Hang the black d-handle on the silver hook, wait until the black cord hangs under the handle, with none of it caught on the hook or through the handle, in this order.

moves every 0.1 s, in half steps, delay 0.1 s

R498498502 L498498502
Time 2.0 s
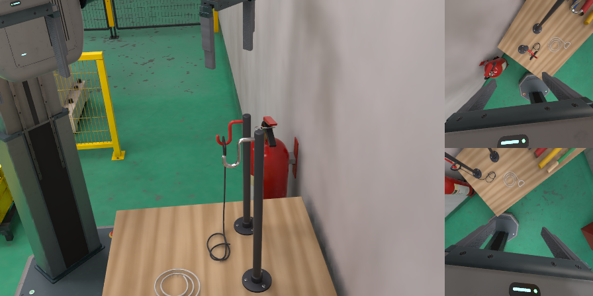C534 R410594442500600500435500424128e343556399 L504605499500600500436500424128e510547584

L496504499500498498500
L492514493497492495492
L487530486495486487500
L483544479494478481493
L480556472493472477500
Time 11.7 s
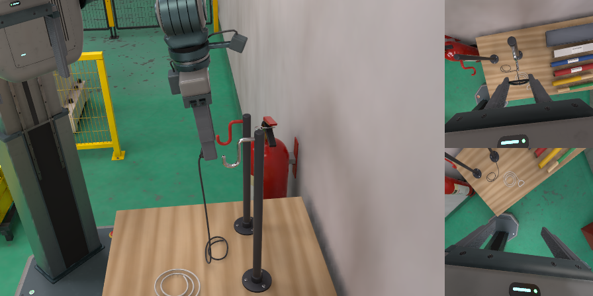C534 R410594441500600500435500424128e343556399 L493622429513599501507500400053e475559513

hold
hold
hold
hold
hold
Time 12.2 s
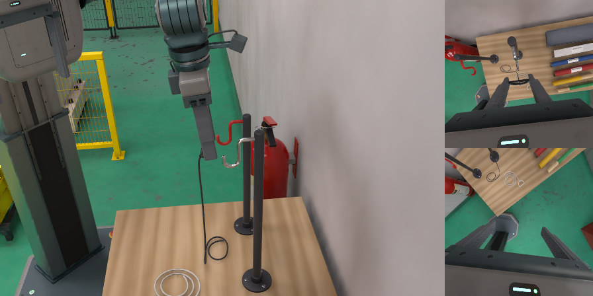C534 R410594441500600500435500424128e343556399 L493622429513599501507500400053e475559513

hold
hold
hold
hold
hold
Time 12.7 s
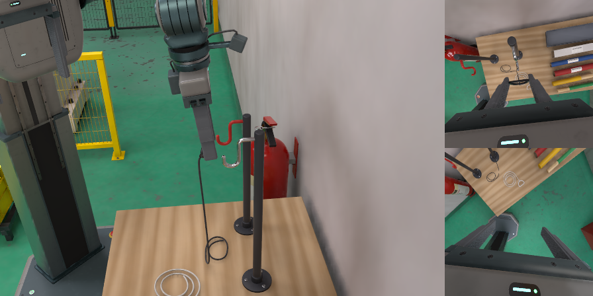C534 R410594441500600500435500424128e343556399 L493622429513599501507500400053e475559513

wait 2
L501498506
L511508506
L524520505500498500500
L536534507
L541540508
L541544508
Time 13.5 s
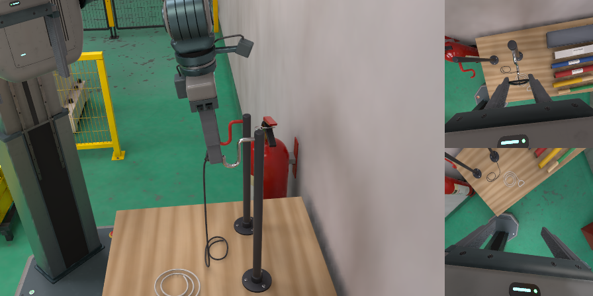C534 R410594441500600500435500424128e343556399 L497626429512599502508501400053e475563513

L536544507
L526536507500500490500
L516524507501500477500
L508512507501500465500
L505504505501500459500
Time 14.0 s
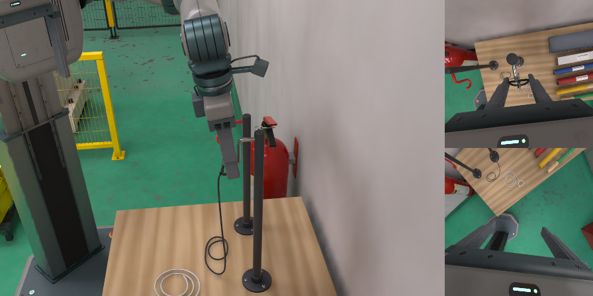C534 R410594441500600500435500424128e343556399 L504634429520598502508501400053e476566513

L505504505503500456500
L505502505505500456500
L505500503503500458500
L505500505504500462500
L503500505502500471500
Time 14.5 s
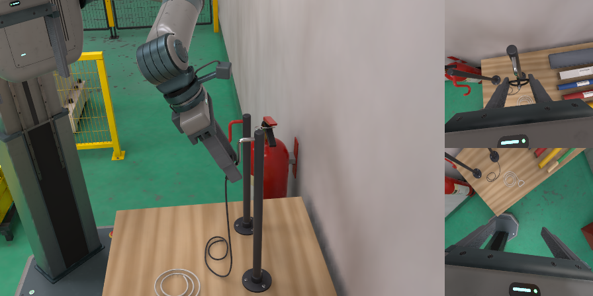C534 R410594441500600500435500424128e343556399 L505635429550587504508500400053e473563511

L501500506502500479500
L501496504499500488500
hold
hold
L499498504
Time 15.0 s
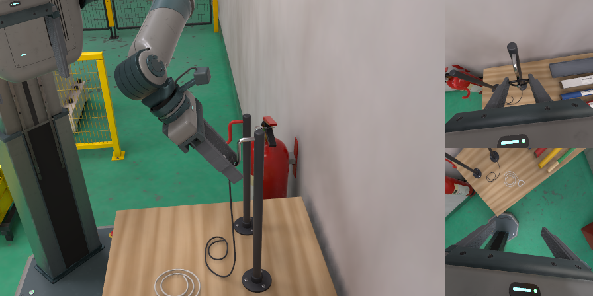C534 R410594441500600500435500424128e343556399 L506636430560580505508500400053e472563510

hold
hold
L499498504500500500517
hold
hold
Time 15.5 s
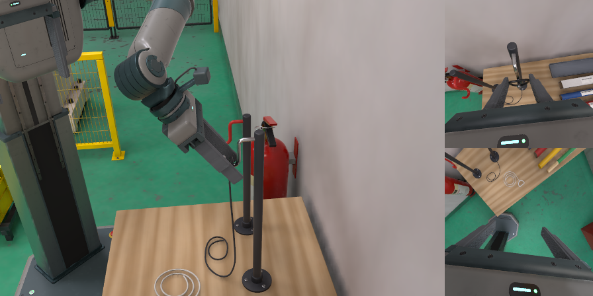C534 R410594441500600500435500424128e343556399 L506636430560580505508500400070e472563510

hold
L497496505
L486486503
L470472502500500500505
L445452500
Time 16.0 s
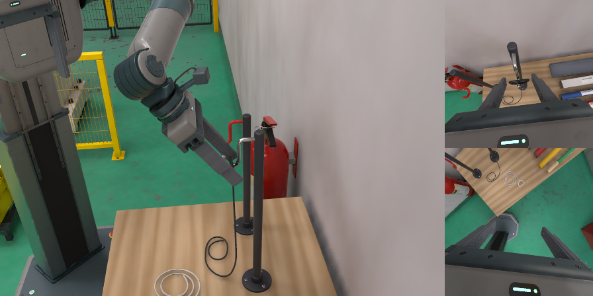C534 R410594441500600500435500424128e343556399 L505635430560580505508500400070e471562510

L426436498500500500508
L415430496
L418430497500498500510
L434444500
L453460502
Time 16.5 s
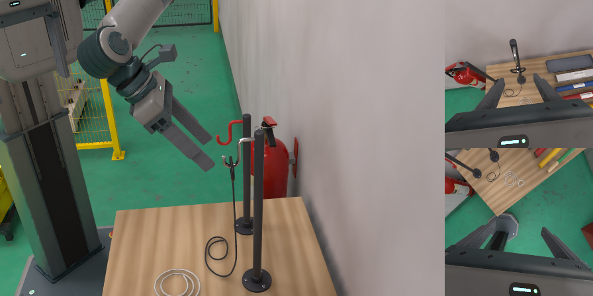C534 R410594441500600500435500424128e343556399 L491623428560580505508500400080e466555508

L476478503
hold
hold
hold
hold
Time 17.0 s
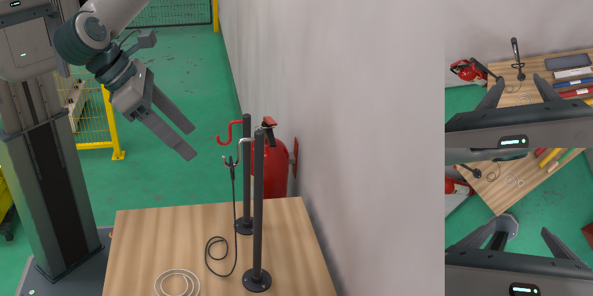C534 R410594441500600500435500424128e343556399 L485618428560580506509500400080e463551507

hold
hold
hold
hold
hold
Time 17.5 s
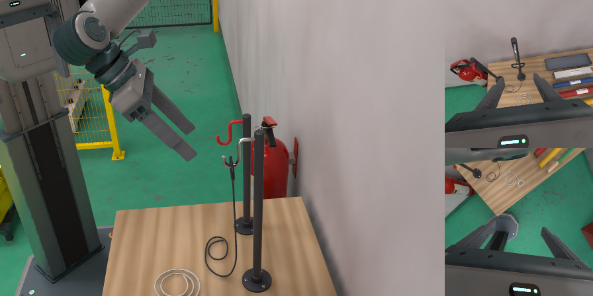C534 R410594441500600500435500424128e343556399 L484618428560580506509500400080e463551507

hold
hold
hold
hold
hold
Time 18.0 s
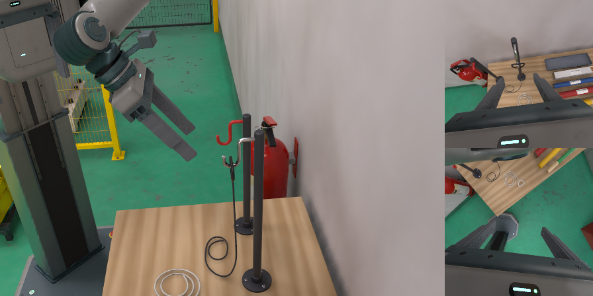C534 R410594441500600500435500424128e343555399 L484618428560580506509500400080e463551507

hold
hold
hold
hold
hold
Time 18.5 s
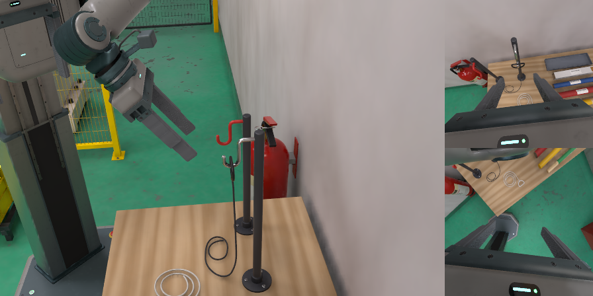C534 R410594441500600500435500424128e343555399 L485618428560580506509500400080e463551507

hold
hold
hold
hold
hold
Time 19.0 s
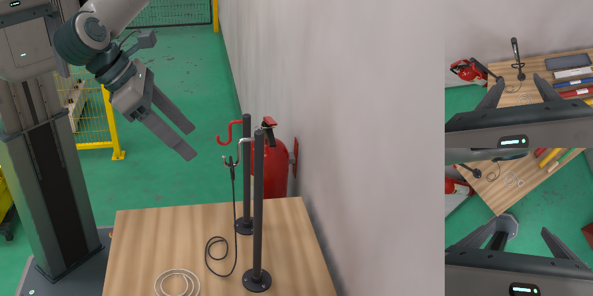C534 R410594441500600500435500424128e343555399 L485618428560580506509500400080e463551507

hold
hold
hold
hold
hold
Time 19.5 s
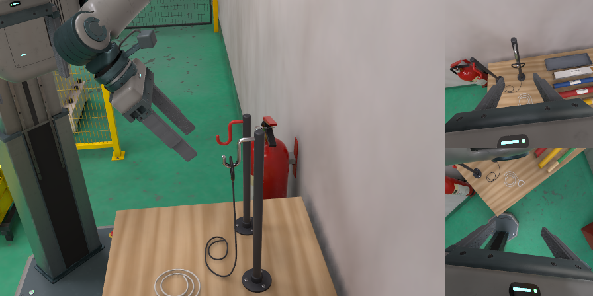C534 R410594441500600500435500424128e343555399 L485618428560580506509500400080e463551507

done
